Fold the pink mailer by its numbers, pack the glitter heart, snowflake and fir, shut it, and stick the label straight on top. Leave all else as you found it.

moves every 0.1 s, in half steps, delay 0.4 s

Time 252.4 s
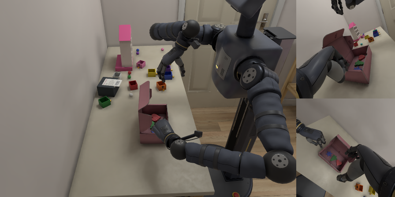C539 R525637458516599499403516480077t515500625i521593626m504593625r488594622l473592608e509612533 L513687423489581558544556430000t521456580i517452625m506456574r490460567l478462560e594643343

Le515558529
Le512562534
Le510566541
Le508568548
Le504568555
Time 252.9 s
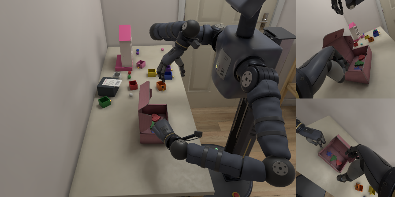C539 R525637458516599499403516480077t515500625i521593626m504593625r488594622l473592608e509612533 L513687423489581558544557430000t521456580i517452625m506456574r490460567l478462560e598655347

Le500570561
Le496568568
Le489566574
Le482560579
Le477556582
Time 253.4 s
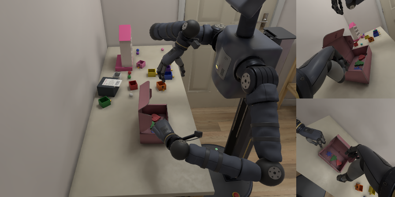C539 R525637458516599499403516480077t515500625i521593626m504593625r488594622l473592608e509612533 L513687422489580558544557430000t521456580i517452625m506456574r490460567l478462560e602673359

Le470548586
Le466540588
Le473524563
hold
hold
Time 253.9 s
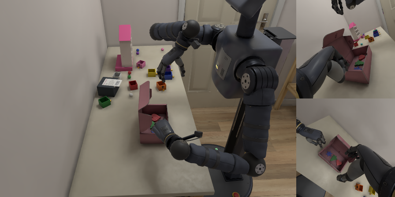C539 R525637458516599499403516480077t515500625i521593626m504593625r488594622l473592608e509613533 L513687422489580558544557431000t521456580i517452625m506456574r490460567l478462560e599690379

hold
R462486507502512491500e503466530 L496526507501506504500
R423476515501522483500e509436552 L490548516504508505500
R403492517501524483500l499503499e512438555 L491546513503506503500
R400518514500520487500e511460543 L495532506
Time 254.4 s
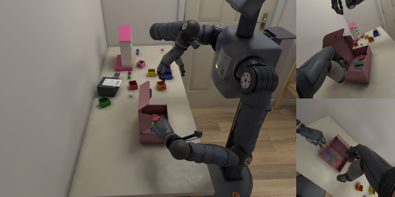C539 R525637458516599499403516480077t515500625i521593626m504593625r488594622l473592608e509613533 L512687423489581558544556430000t521456580i517452625m506456574r490460567l478462560e594696392

R406534508499516490500e504492528 L500528500
R418542504500510494500e498516513 L501530498
R430548504501506498500 L501534498
R439550504499504498500 L498540501i501504499
R446550502 L495540506
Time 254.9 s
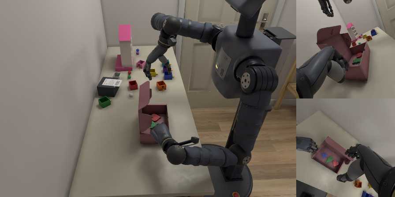C539 R507636461527596497404527495077t515500625i521593626m504593625r488594622l472594608e512601543 L511696425489579560540559430000t521456580i517452625m506456574r490460567l478462560e595697395

R456552501500502500500 Li501506498
R477548501501502504500 Li500507498
R498542501500500506500 Li500508498
R509540502500500506500 Li501509497
R510540499500500506500 L494538508i501510497
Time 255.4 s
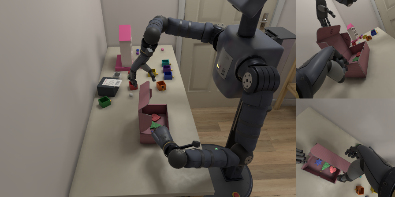C539 R490648462531595495405531500077t515500625i521593626m504593625r488594622l472595607e511608544 L512697423487578562538561431000t521456580i517445627m506456574r490460567l478462560e596697395

R512538498500500506500 Li502514495
R515534500 Li502516495
R506520500 Li503517494
R496508499500500500500 L492538509i503518494
Li503518494
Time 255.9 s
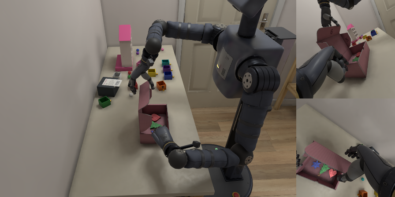C539 R490659462526596495403526501077t515500625i521593626m504593625r488594622l472595607e510613545 L512697423487577562538562431000t521456580i516444627m506456574r490460567l478462560e596697395

Li502516494
Li503518493
hold
R491504498
R487506498
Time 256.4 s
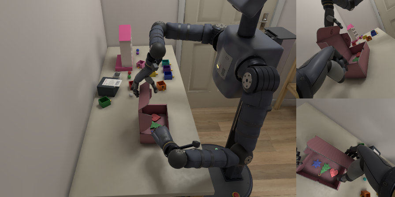C539 R493663463524597495403524501077t515500625i521593626m504593625r488594622l472595607e510615546 L512697424487577562538562431000t521456580i516446626m506456574r490460567l478462560e596697395

R487506498 Li503519493
R489506497 Li503520492
Li503521491
Li503522491
Li503522490
R502504499 Li504523490
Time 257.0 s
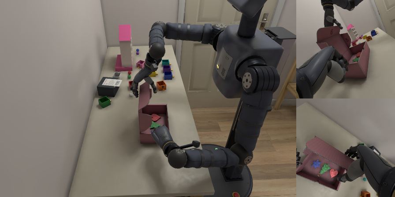C539 R493663463524597495403524501077t515500625i521593626m504593625r488594622l472595607e510615546 L512697424487577562538562431000t521456580i517446626m506456574r490460567l478462560e596697395

R514506498501498496500e501494502 Li505523490
R526506496 Li505524489
R532506496500500494500
R535508498500500492500
R537512497500500492500
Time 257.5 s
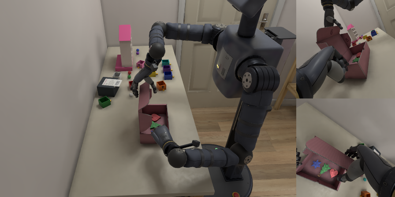C539 R493663463524597495403524501077t515500625i521593626m504593625r488594622l472595607e510616546 L512697424487577562538562431000t521456580i516448626m506456574r490460567l478462560e595697395

R537516497501500489500 Li506524488
R537522497502500485500m501499500 Li506525488
R535528498501500481500 Li506526487
R530534497500500479500
R520530498501498481500m500498500 Li506527486
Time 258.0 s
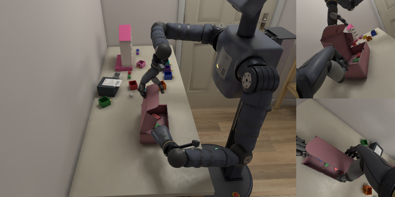C539 R503664462528596494404528500078t515500625i521594625m504594625r488594622l472595607e510616546 L511697424487577562538562431000t521456580i517449625m506456574r490460567l478462560e595697395

R505518496 Li507527486
R497508497501500496500 Li507528486
Rm500499501 Li507528485
Li507528485
R495512497501500504500
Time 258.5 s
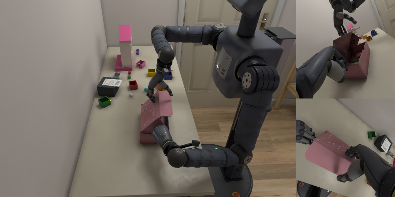C539 R514670462542591495409542500078t515500624i521593626m504594625r488594622l472595607e510621546 L511697425487577562538562431000t521456580i517449625m506456574r490460567l478462560e595697395

R501526496501502516500 Li507528485
R505536496500502527500e499496490 Li507529484
R503538497498500534500e499498490 Le507506502
R497536497498500536500
R494538495500500535500m500501500
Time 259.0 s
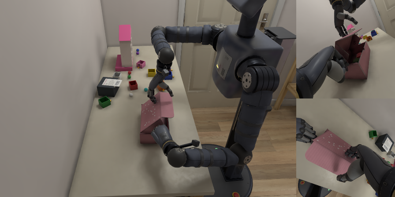C539 R514671462542591495409542500077t515500624i521593626m504593625r488594622l472595607e510622545 L511697425487577562538562431000t521456580i517450625m506456574r490460567l478462560e595697395

R491540497501500531500
R484538496499500525500
R478536496499500517500
R470534497500500508500
R463532496r500498500l500499500
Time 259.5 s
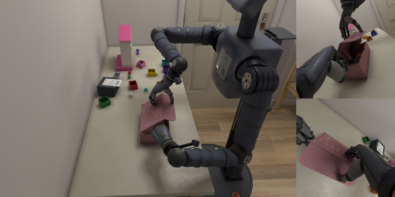C539 R514680462512599495401512500078t515500624i521593626m504593625r488594622l472595607e509622541 L511697425487577562538562431000t521456580i517450625m506456574r490460567l478462560e595698395

R460530498500502494500t501511501i500497500m500498500r500495500l500496502
R464524498499502490500
hold
R487514498501500496500m500497501 Li508530483
Re500496500
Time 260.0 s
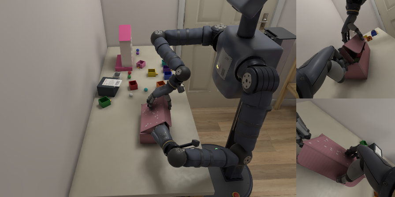C539 R510688462498600495400498500084t514495624i521593626m504595625r488594622l472594607e509626539 L511697425487577562538562431000t521456580i517450625m506456574r490460567l478462560e595698395

Rr500499500
hold
Rt500506501i500501500
R493516498500502500500t500504501m500499501
R498526499502502512500i500502500
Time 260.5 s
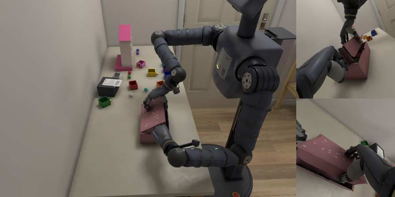C539 R506689462500600494400500500079t515499624i521591625m504594625r488590621l472591609e510626541 L511697425487577562538562431000t521456580i517450625m506456574r490460567l478462560e595697395

R504530499501500516500t501504500i500501500
R508530498500500513500t501509501i500498500m500498500r500499500
R508526498499500504500t501511501m500497500
hold
Rt500510501i500495501m500494501r500498501
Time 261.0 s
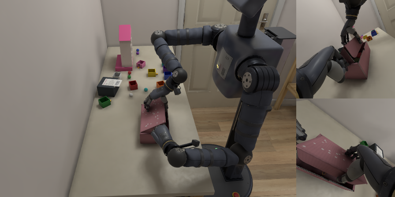C539 R507691462494600495400494500082t514497624i521592625m504595625r488589621l472591609e510627539 L511697425487577562538562431000t521456580i517450625m506456574r490460567l478462560e595697395

Rt500511501
Rt500512501i500493501m500493501
Rt500512501r500498500
Rt500512501i500492501m500492501
Rt501513501
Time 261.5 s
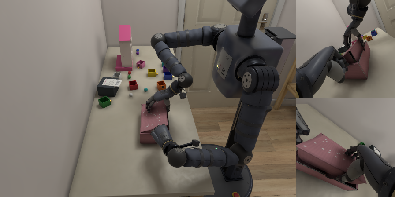C539 R508693462485599495401485500081t515499624i521594625m504598625r488592621l472591609e510629537 L511697425487577562538562431000t521456580i517451625m506456574r490460567l478462560e595697395

Rt501514500i500491501m500491500r500497500
Rt501514500i500490501
Rt501515500m500490500
Rt501515500i500489501
Rt500509500i500492501m500491501
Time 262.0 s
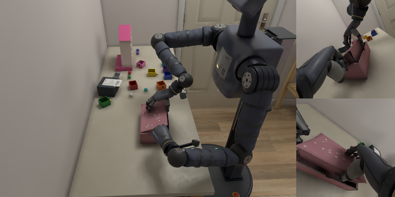C539 R509693462485599495401485500077t515503625i521594625m504598625r488592621l472591609e510629536 L511697425487577562538562431000t521456580i517451625m506456574r490460567l478462560e595697395

Rt500505500i500494500m500492500
Rt500502500i500495500m500493500r500498501
R499510498501500489500t500499500i500497500m500494500
R512506498502500479500t500499500
R523504499500500473500i500497501m500494501r500499500
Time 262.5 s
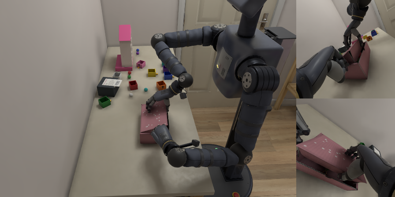C539 R509693462485599494401485500074t515506625i521594625m504598625r488592621l472591609e510629536 L511697425487577562538562431000t521456580i517451625m506456574r490460567l478462560e595697395

R527506498499500477500t500505501i500495501m500493501r500499500
R525508499501500483500t500498500i500500501m500495501r500502500l500504498
R522508497500500487500i500502500m499495501e501500496
R518508497502500491500m499495500e500502494
R507508496500500494500m500494500l501500500e500504500
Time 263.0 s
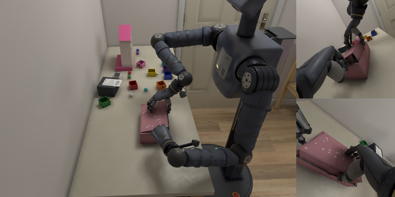C539 R512693462494600495400494500079t515502625i521593625m504598624r488592622l472591609e510629538 L511697425487577562538562431000t521456580i517451625m506456574r490460567l478462560e595697395

R499506496l501499501 Li507530483
Rm500496501
R495504497500500500500l500501500 L495504497500500500500
hold
R495502497 Li507523484
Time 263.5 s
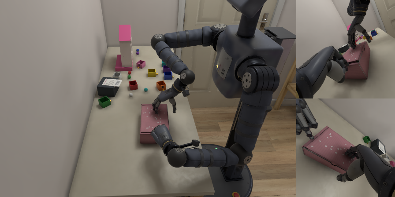C539 R518693462502600495400502500078t515500625i521593626m504594625r488594622l472594607e510630537 L511697425487577562538562431000t521456580i517451625m506456574r490460567l478462560e595697395

L500502500499500498500i500498501
Rm501501500 Li498491505
R504502501m501502500 Li498490506
R515504502501500496500m500503500 Li499493504
R526506503500500494500 Li499496502
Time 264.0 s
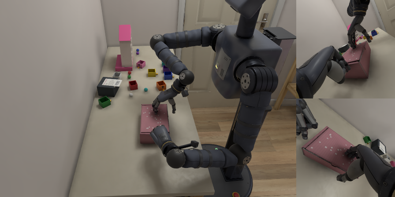C539 R517694462502600495400502500076t515500625i521594626m503590626r488594622l473595607e510630537 L510697424487577562538562431000t521458581i520469616m506456574r490460567l478462560e595697395

R528510504 Li499494502
R526512503m500498500 Li499495502
R521514502
R517516501 Li499496501
R515520500501500498500m500497500 Li499495502
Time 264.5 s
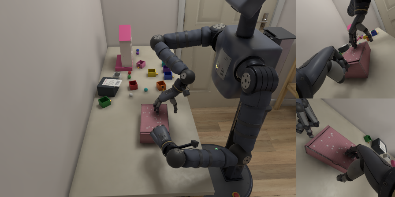C539 R520694462504600495400504500079t515500625i521594626m504595625r488594622l473595607e510631537 L510697424487577562538562431000t521457580i518457623m506456574r490460567l478462560e595697395

R515520500m500494501 Li499496501
R511510501m500492502 Li499495502
R507492502m501489502e497490505
R504468501m500487502e495476506 Li499495502
R500444500m500494501e494466508
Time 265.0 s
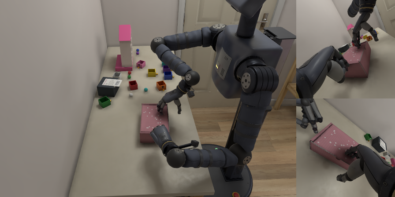C539 R525695462503600495400503500081t515500625i521594626m504599624r488594622l473595607e510633534 L511697424487577562538562431000t521456580i517453624m506456574r490460567l478462560e595697395

R500432500m500502500 Li500501500
R500438500 Li500503499
R500464500
R498488501m500502500 Li500502499
hold
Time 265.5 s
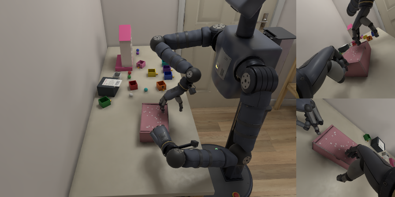C539 R526689462505600495400505500076t515500625i521594626m504589626r488594622l473595607e510629534 L510697424487577562538562431000t521456580i517448626m506456574r490460567l478462560e595697395

hold
Li500502500
hold
R502500501 Li500501500
R507500502 Li500499500
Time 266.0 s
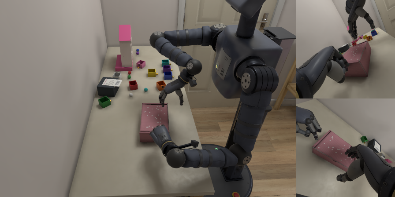C539 R526681463505600495400505500078t515500625i521594626m504593626r488594622l473595607e509625535 L510697424487577562538562431000t521456580i517452624m506456574r490460567l478462560e595697395

hold
R504500501
Li500498501
Li500498501
hold
R489498514501500502500t500507500i500493500m500492500r500492500l500492502 Li499499500
